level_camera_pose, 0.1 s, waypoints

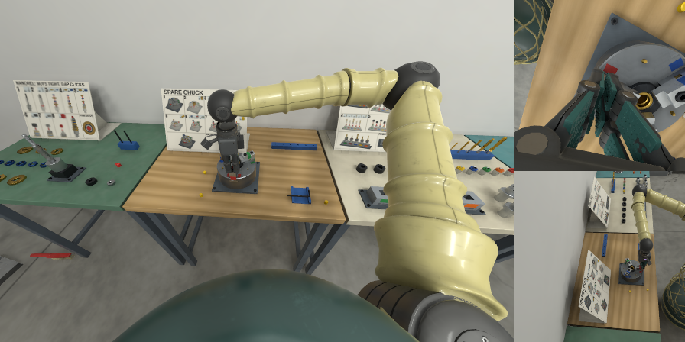R -91 438 460, 0 100 0, -9 0 100, 3. Base. Head -15 45. Camera 1426, 0 71 71, 100 0 0
R477610365500600500491500600003 B500500500 E500500

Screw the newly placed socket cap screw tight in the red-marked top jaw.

R477610365500600500551500586000 E505498
